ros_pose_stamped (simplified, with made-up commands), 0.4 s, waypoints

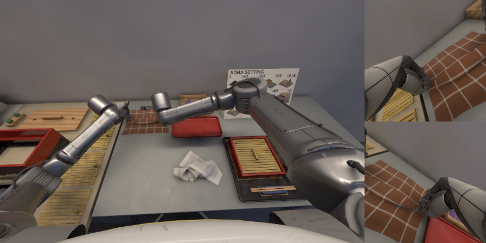R 658 85 886, 0 2 -100, 100 -3 0, 0, tips 17 44 134, 25 56 136, 6 55 135, -11 51 131. L 660 307 871, -1 0 -100, -100 4 1, 0, tips 18 -48 133, 25 -58 135, 6 -55 134, -11 -52 132. Base. Head -3 50. Camera 133 -2 1453, 64 -3 -77, -5 -100 0
right_pose: {position: {x: 0.6576, y: 0.0852, z: 0.8855}, orientation: {x: -0.719, y: -0.695, z: -0.008, w: 0.009}}
right_gripper: {position: 0.0000}
right_thumb: {thumb_x: 0.0175, thumb_y: 0.0439, thumb_z: 0.1339}
right_index: {index_x: 0.0254, index_y: 0.0564, index_z: 0.1357}
right_middle: {middle_x: 0.0060, middle_y: 0.0555, middle_z: 0.1349}
right_ring: {ring_x: -0.0112, ring_y: 0.0511, ring_z: 0.1310}
left_pose: {position: {x: 0.6605, y: 0.3074, z: 0.8708}, orientation: {x: 0.694, y: -0.720, z: -0.001, w: 0.003}}
left_gripper: {position: 0.0000}
left_thumb: {thumb_x: 0.0183, thumb_y: -0.0481, thumb_z: 0.1328}
left_index: {index_x: 0.0247, index_y: -0.0576, index_z: 0.1353}
left_middle: {middle_x: 0.0059, middle_y: -0.0553, middle_z: 0.1344}
left_ring: {ring_x: -0.0111, ring_y: -0.0520, ring_z: 0.1316}
base: {forward: 0.0000, left: 0.0000, turn_left: 0.000}
head: {pan: -0.051, tilt: 0.873}

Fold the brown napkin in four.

right_pose: {position: {x: 0.6558, y: 0.0851, z: 0.8892}, orientation: {x: -0.719, y: -0.695, z: -0.008, w: 0.009}}
right_thumb: {thumb_x: 0.0182, thumb_y: 0.0554, thumb_z: 0.1293}
right_index: {index_x: 0.0230, index_y: 0.0473, index_z: 0.1326}
right_middle: {middle_x: 0.0062, middle_y: 0.0520, middle_z: 0.1335}
right_ring: {ring_x: -0.0113, ring_y: 0.0510, ring_z: 0.1310}
left_pose: {position: {x: 0.6596, y: 0.3074, z: 0.8750}, orientation: {x: 0.690, y: -0.723, z: 0.000, w: 0.002}}
left_thumb: {thumb_x: 0.0183, thumb_y: -0.0461, thumb_z: 0.1328}
left_index: {index_x: 0.0249, index_y: -0.0555, index_z: 0.1343}
left_middle: {middle_x: 0.0069, middle_y: -0.0563, middle_z: 0.1344}
left_ring: {ring_x: -0.0111, ring_y: -0.0551, ring_z: 0.1316}
base: {forward: 0.0005, left: -0.0003, turn_left: 0.000}
head: {pan: -0.050, tilt: 0.873}
